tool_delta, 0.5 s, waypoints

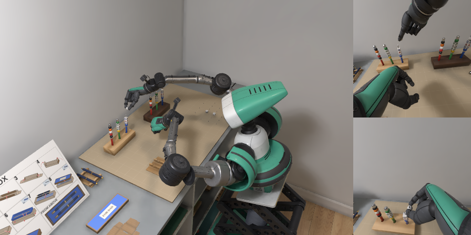R -249 895 1338, -42 76 -49, -76 -1 65, 3, tips 16 33 124, 16 58 126, 6 44 68, -10 41 60, -22 40 54. L -71 986 1269, 14 88 45, 96 -1 -27, 11, tips 15 -28 124, 15 -66 125, 6 -44 74, -10 -40 66, -22 -39 59. Base. Camera 1092, 0 58 81, 100 -1 0

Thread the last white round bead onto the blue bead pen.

R503495519501499500497t501506498i501494498m500500500r500500500l500500500 L500500500500499501500t500500500i500500500m500500500r500500500l500500500 B500500500
